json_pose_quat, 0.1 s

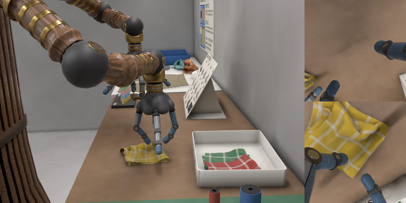R 533 -41 68, 0 0 -100, 100 8 1, 41, tips 0 -31 178, 146 0 158, 0 29 178, -145 0 158. L 440 276 174, 0 1 -100, -35 94 1, 99, tips 0 59 179, 143 0 161, 0 -60 179, -146 0 158. Base. Camera 589 -1220 522, -5 97 -26, 100 5 -4
{"right": {"position": [0.533, -0.041, 0.068], "rotation": [0.001, 0.679, 0.734, 0.003], "gripper": 0.041, "thumb": [0.000, -0.031, 0.178], "index": [0.146, 0.000, 0.158], "middle": [0.000, 0.029, 0.178], "ring": [-0.145, 0.000, 0.158]}, "left": {"position": [0.440, 0.276, 0.174], "rotation": [0.001, -0.180, 0.984, 0.004], "gripper": 0.099, "thumb": [0.000, 0.059, 0.179], "index": [0.143, 0.000, 0.161], "middle": [0.000, -0.060, 0.179], "ring": [-0.146, 0.000, 0.158]}, "base": [0.000, 0.000, 0.000]}

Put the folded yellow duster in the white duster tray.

{"right": {"position": [0.532, -0.032, 0.065], "rotation": [0.001, 0.650, 0.760, 0.002], "gripper": 0.027, "thumb": [0.000, -0.022, 0.174], "index": [0.142, 0.000, 0.162], "middle": [0.000, 0.017, 0.172], "ring": [-0.142, 0.000, 0.161]}, "left": {"gripper": 0.100, "index": [0.146, 0.000, 0.157]}}
